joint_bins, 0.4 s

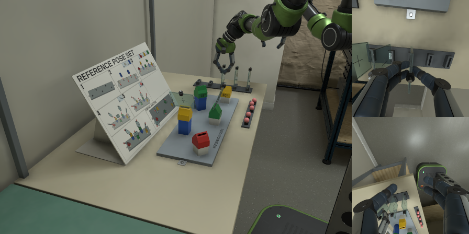R joints 41 -4 120 30 -90 142, 397 -413 181, -4 10 -99, -99 -10 3, 54, tips 0 -36 145, 12 35 146, -12 35 146. L joints -48 33 52 -37 -69 -108, 534 -188 87, -1 0 -100, 97 26 -1, 0, tips 0 8 144, 12 -8 146, -12 -7 146. Torso joints 769. Base. Camera -49 1041 550, 51 -72 -47, -82 -57 0

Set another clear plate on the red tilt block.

128 128 128 128 128 128 110 128 128 128 128 128 128 128 128 128 131 118 164 135 107 120 0 128 128 128 128 128 128 128 128 128 128 128 128 128
